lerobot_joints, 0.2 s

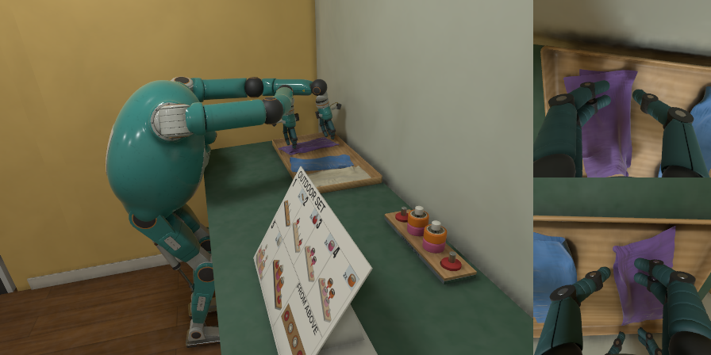R joints 108 17 -74 68 82 -84 -21, 522 114 57, 9 5 -99, -10 99 4, 32, tips 0 -25 145, 12 25 146, -12 24 146. L joints 102 33 -66 46 -108 81 -51, 710 145 61, 22 5 -97, 10 -99 -3, 31, tips 0 24 145, 12 -25 146, -12 -24 146. Torso joints 420. Base. Camera 196 -1453 667, 11 89 -43, 98 -16 -9
{"right_j1.pos": 108.3, "right_j2.pos": 16.9, "right_j3.pos": -74.5, "right_j4.pos": 68.3, "right_j5.pos": 82.1, "right_j6.pos": -84.0, "right_j7.pos": -21.2, "right_grip.pos": 26, "right_thumb_x.pos": 0.0, "right_thumb_y.pos": -24.9, "right_thumb_z.pos": 145.0, "right_index_x.pos": 11.5, "right_index_y.pos": 24.7, "right_index_z.pos": 145.9, "right_middle_x.pos": -11.5, "right_middle_y.pos": 24.4, "right_middle_z.pos": 145.9, "left_j1.pos": 101.6, "left_j2.pos": 33.1, "left_j3.pos": -65.9, "left_j4.pos": 45.5, "left_j5.pos": -107.7, "left_j6.pos": 80.9, "left_j7.pos": -50.6, "left_grip.pos": 25, "left_thumb_x.pos": 0.0, "left_thumb_y.pos": 23.5, "left_thumb_z.pos": 144.7, "left_index_x.pos": 11.5, "left_index_y.pos": -25.2, "left_index_z.pos": 146.0, "left_middle_x.pos": -11.5, "left_middle_y.pos": -23.8, "left_middle_z.pos": 146.1, "t1.pos": 419.7, "forward.pos": 0.0, "left.pos": 0.0, "turn_left.pos": 0.0}

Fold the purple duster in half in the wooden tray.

{"right_j1.pos": 107.7, "right_j2.pos": 17.0, "right_j3.pos": -74.8, "right_j4.pos": 67.9, "right_j5.pos": 82.0, "right_j6.pos": -84.0, "right_j7.pos": -22.2, "right_grip.pos": 24, "right_thumb_x.pos": 0.0, "right_thumb_y.pos": -22.2, "right_thumb_z.pos": 144.9, "right_index_x.pos": 11.5, "right_index_y.pos": 22.6, "right_index_z.pos": 146.3, "right_middle_x.pos": -11.5, "right_middle_y.pos": 22.8, "right_middle_z.pos": 145.6, "left_j1.pos": 101.3, "left_j2.pos": 32.1, "left_j3.pos": -66.4, "left_j4.pos": 44.4, "left_j5.pos": -108.5, "left_j6.pos": 79.9, "left_j7.pos": -50.0, "left_grip.pos": 25, "left_thumb_x.pos": 0.0, "left_thumb_y.pos": 25.3, "left_thumb_z.pos": 145.7, "left_index_x.pos": 11.5, "left_index_y.pos": -23.6, "left_index_z.pos": 146.3, "left_middle_x.pos": -11.5, "left_middle_y.pos": -23.7, "left_middle_z.pos": 147.1, "t1.pos": 419.8, "forward.pos": -0.1, "left.pos": 0.1, "turn_left.pos": 0.0}
